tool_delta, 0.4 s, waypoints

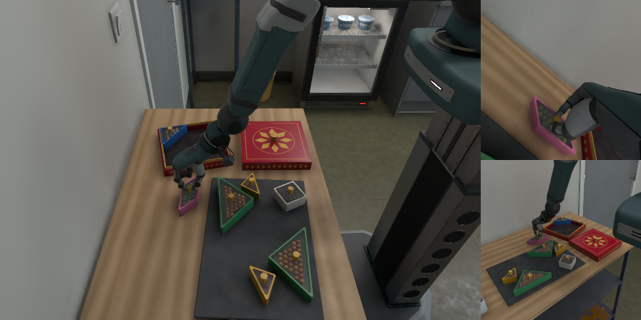R -128 677 635, -2 100 -8, -100 -3 -1, 3, tips 15 33 124, 16 59 125, 6 44 65. Base. Camera 1564, 1 67 74, 100 -2 0

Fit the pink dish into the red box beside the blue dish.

R495501500500479472497t501505499i501496498m500500500 B500500500
